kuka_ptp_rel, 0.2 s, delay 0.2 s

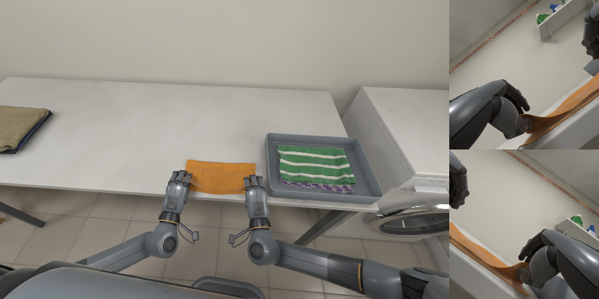R joints 22 35 -85 84 -83 -73 133, 472 -22 839, 85 16 -50, 49 10 86, 16, tips 17 31 123, 25 63 124, 6 63 124, -14 63 121. L joints -11 45 -46 92 -107 -58 142, 455 196 843, 87 2 -50, -50 1 -87, 14, tips 17 -31 123, 25 -62 124, 6 -62 125, -14 -62 121. Torso joints 718. Base. Head 9 52. Camera 125 11 1466, 61 9 -78, 15 -99 0

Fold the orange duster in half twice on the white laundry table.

R: PTP_REL {A1 0.09, A2 0.09, A3 0.14, A4 0.22, A5 0.12, A6 0.15, A7 -0.16}
R: GRIP(25.7)
R: SET_thumb({thumb_x -0.1, thumb_y -2.8, thumb_z 0.0})
R: SET_index({index_x 0.2, index_y 2.5, index_z 0.0})
R: SET_middle({middle_x 0.0, middle_y 3.1, middle_z 0.0})
R: SET_ring({ring_x -0.1, ring_y 1.5, ring_z 0.0})
L: PTP_REL {A1 0.05, A2 0.00, A3 0.08, A4 0.14, A5 0.13, A6 0.15, A7 -0.17}
L: GRIP(26.1)
L: SET_thumb({thumb_x -0.3, thumb_y 2.7, thumb_z 0.0})
L: SET_index({index_x 0.7, index_y -2.6, index_z 0.1})
L: SET_middle({middle_x 0.0, middle_y -1.6, middle_z 0.0})
L: SET_ring({ring_x -0.2, ring_y -1.7, ring_z 0.0})
